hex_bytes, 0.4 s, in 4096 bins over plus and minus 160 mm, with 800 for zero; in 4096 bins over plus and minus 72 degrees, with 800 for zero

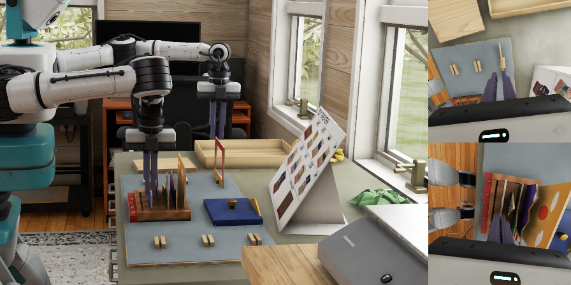R -160 513 1635, -1 100 2, 99 1 17, 3. L 20 422 1936, -1 100 -1, 99 1 17, 14. Base. Camera 585, 1 22 97, 100 -3 0

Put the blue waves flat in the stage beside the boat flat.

800800800800800800FFF85284E829809808804E35800800800
